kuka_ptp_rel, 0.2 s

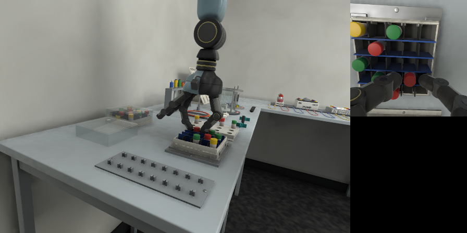R joints -3 64 0 120 0 -5 3, 540 27 66, 1 0 -100, 100 0 1, 26, tips 0 -23 175, 30 127 155, 0 26 178, -30 127 155. Torso joints 787. Camera 352 608 235, 41 -88 -23, -89 -44 9

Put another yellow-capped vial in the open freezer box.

PTP_REL {A1 0.20, A2 -0.64, A3 0.00, A4 0.38, A5 -0.11, A6 0.25, A7 -0.09}
GRIP(26.4)
SET_thumb({thumb_x 0.0, thumb_y -1.6, thumb_z 0.3})
SET_index({index_x 0.0, index_y -1.0, index_z 1.0})
SET_ring({ring_x 0.0, ring_y -1.0, ring_z 1.0})
